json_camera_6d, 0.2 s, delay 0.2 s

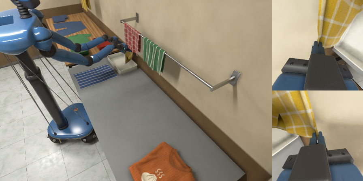R -53 -445 1734, 75 5 66, 43 -80 -42, 9. L -177 -576 1905, 76 5 65, -43 80 43, 4. Base. Camera 1133, -1 -72 -70
{"right": {"position": [-0.053, -0.445, 1.734], "rotation": [-0.501, -0.598, 0.626, 0.425, -0.800, -0.423], "gripper": 0.009}, "left": {"position": [-0.177, -0.576, 1.905], "rotation": [0.499, 0.604, -0.621, -0.425, 0.795, 0.432], "gripper": 0.004}, "base": [0.000, 0.000, 0.000]}

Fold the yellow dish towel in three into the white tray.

{"right": {"position": [-0.078, -0.434, 1.714], "rotation": [-0.501, -0.599, 0.625, 0.440, -0.798, -0.412], "gripper": 0.005}, "left": {"position": [-0.201, -0.566, 1.886], "rotation": [0.499, 0.601, -0.624, -0.440, 0.796, 0.415], "gripper": 0.005}, "base": [0.000, 0.000, 0.000]}
